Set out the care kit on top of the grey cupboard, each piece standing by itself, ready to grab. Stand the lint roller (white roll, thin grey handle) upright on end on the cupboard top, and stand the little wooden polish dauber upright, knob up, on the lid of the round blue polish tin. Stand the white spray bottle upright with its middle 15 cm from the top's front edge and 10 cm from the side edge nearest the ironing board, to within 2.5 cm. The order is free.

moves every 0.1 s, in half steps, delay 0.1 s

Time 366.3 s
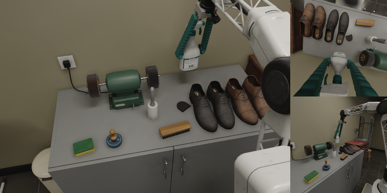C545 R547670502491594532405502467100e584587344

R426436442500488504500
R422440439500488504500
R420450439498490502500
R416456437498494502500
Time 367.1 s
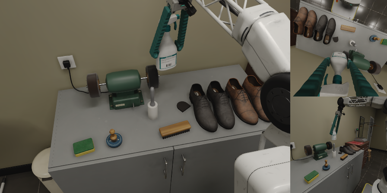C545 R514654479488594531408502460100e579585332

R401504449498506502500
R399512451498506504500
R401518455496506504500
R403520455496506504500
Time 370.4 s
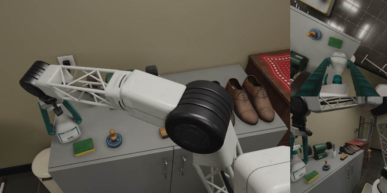C545 R395713417484594529413500450100e528597332

R500504500
R502506500
R502506500
R502506500
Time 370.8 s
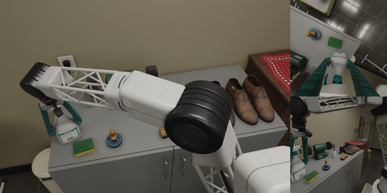C545 R395715417484594529413500450100e527598332

R502506500
R502494500
hold
hold
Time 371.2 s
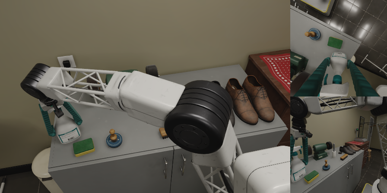C545 R395716417484594529414500450100e527598332

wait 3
R500500498500500500531
hold
hold
R502500500
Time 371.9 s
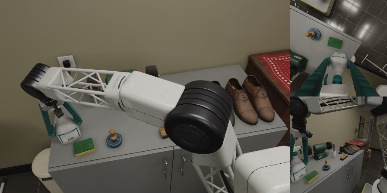C545 R395716417483594529413500450101e527598332

hold
hold
hold
hold
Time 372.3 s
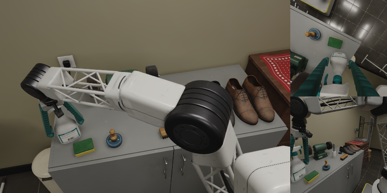C545 R395716417484594529414500450128e527598332

hold
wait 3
R504486496
R505472491
R510446483
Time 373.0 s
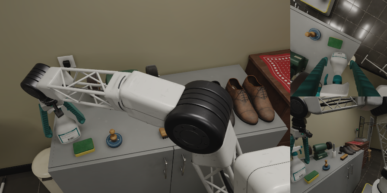C545 R395714417484594529413500450132e528597332

R514428477
R523410470
R526404472
R522400482
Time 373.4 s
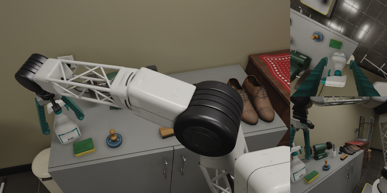C545 R399698412483594529414500450132e535594327

R519398492
R512400497
R503398494
R495402492
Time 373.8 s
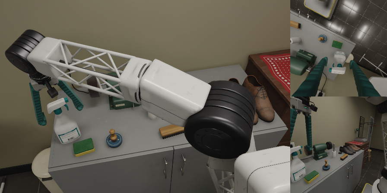C545 R402674409483594529414500450132e536593327

R493408491
R493420491
R495432490
R499450494
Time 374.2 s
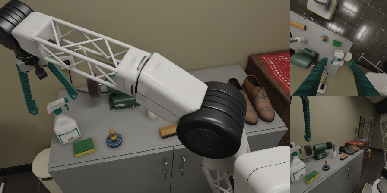C545 R401658407483594529414500450132e532595328

R502466496
R502480498
R500490500
hold
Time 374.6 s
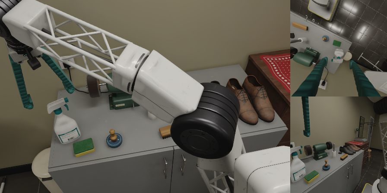C545 R401651406483594529414500450132e530596328

hold
hold
hold
hold
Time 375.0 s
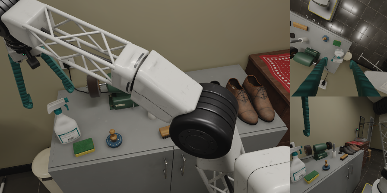C545 R401651406484594529413500450132e529596328

hold
hold
hold
hold
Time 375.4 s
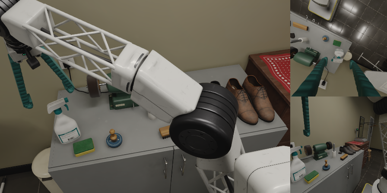C545 R401651406484594529413500450132e529596328

hold
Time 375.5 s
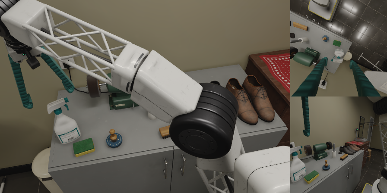C545 R401651406484594529413500450132e529596328

hold
hold
hold
hold
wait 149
done
